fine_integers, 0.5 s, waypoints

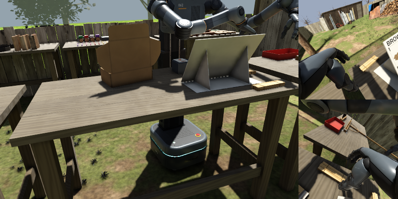R 374 273 1028, -8 1 -100, 26 96 -1, 76, tips 16 0 124, 28 93 124, 6 93 125, -17 93 121. L 592 357 1090, -3 -35 -94, -94 32 -9, 82, tips 17 3 124, 28 -95 125, 6 -96 125, -17 -96 121. Base. Camera 1384 -830 1249, -85 35 -39, 40 92 -4
37396,27333,102832,-4065,-30376,-38,7615,1645,24,12358,2779,9289,12433,560,9289,12472,-1676,9343,12120,59229,35732,109011,16576,-23562,4000,8153,1674,257,12360,2801,-9523,12472,560,-9571,12456,-1697,-9581,12126,0,0,0

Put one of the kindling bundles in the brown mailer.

37324,31142,91071,-4177,-30357,-117,7638,1657,29,12360,2777,9291,12431,560,9271,12471,-1683,9324,12121,59209,35721,109035,16574,-23563,4005,8153,1686,249,12363,2770,-9545,12468,560,-9590,12456,-1658,-9532,12093,-4,0,3
